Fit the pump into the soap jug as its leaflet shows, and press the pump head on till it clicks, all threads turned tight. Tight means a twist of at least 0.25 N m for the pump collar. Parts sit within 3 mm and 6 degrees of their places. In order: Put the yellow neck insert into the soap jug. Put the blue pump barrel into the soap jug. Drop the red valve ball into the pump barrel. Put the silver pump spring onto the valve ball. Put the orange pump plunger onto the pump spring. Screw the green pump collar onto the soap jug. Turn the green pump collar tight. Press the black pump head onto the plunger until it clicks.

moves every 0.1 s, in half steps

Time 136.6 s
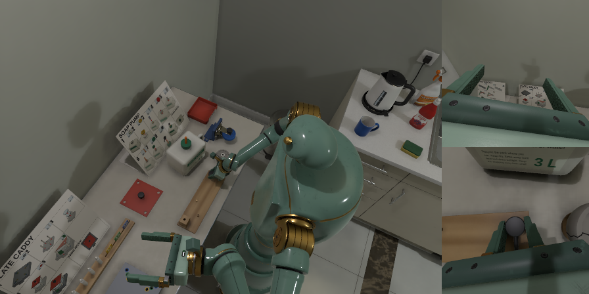C558 R515891453454588514530500596032e597813478 L464710301401507509511539591110e549749247

R499436502
R494412506500502500500
R485404512500504500500
R471404522500508500500
R461406530501510498500e478492512
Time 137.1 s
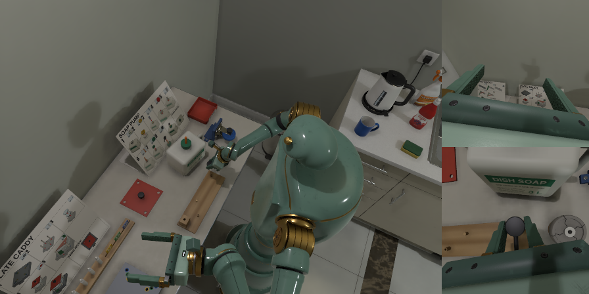C558 R511868457454587516533500594032e598809485 L464710301401507509511539591110e549749247

R455410533501512498500e470496506
R453410536500512500500e463496505
R452412538500512500500
R449416538500512500500
R444424542500512500500
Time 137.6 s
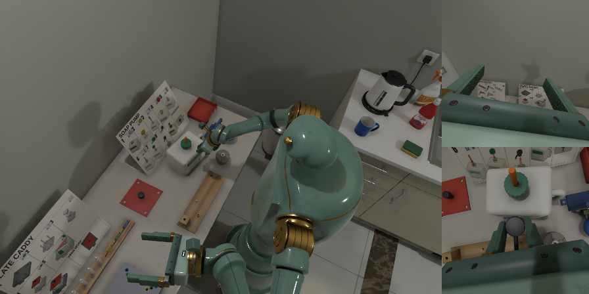C558 R500847465456587520542500591032e588807486 L464710301401507509511539591110e549749247

R442434545500512500500
R444454542500508500500
R455476533500504500500
R475488520
R493494507
